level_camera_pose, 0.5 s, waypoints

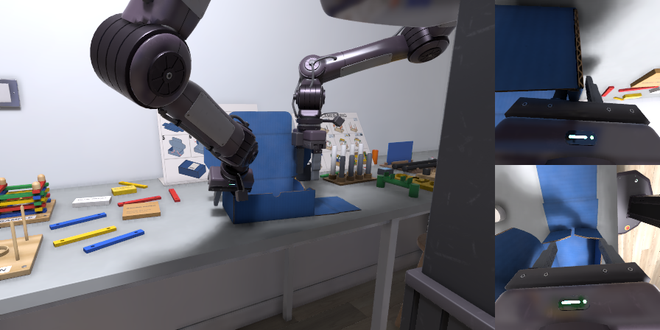R 170 194 826, 0 100 -3, 29 -3 -96, 82. L -65 272 802, -24 80 56, -96 -11 -25, 31. Base. Camera 302, 0 21 98, 100 -1 0
R542548457500600497529497404082 L484568450476580556404489475031 B500500500

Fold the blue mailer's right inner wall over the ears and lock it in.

R554550457481598504488502401031 L484571451474578557404488473031
